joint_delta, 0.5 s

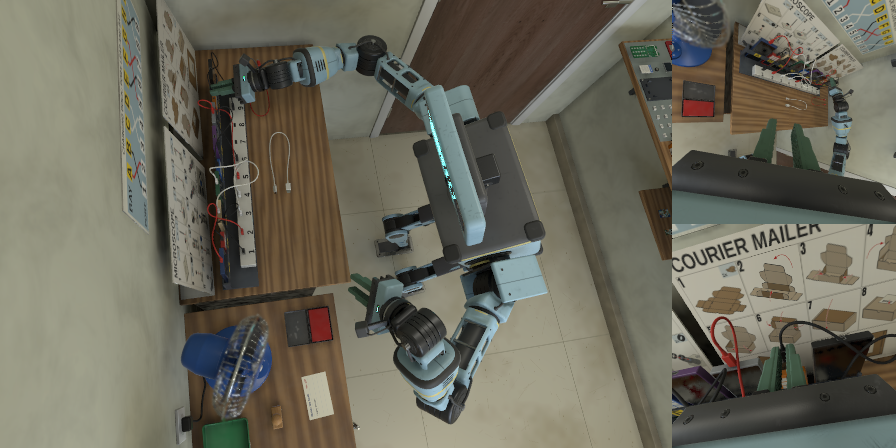R joints 90 66 -53 85 38 -32 -139, 719 -516 167, 95 -9 -30, -10 -100 0, 8. L joints 128 45 -39 101 106 -97 -121, 477 186 429, 36 -63 -69, -25 -78 58, 22. Torso joints 355. Base. Camera 669 304 1436, -17 -25 -95, -97 22 11

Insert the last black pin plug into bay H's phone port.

R473499506499469520527492 B500500500
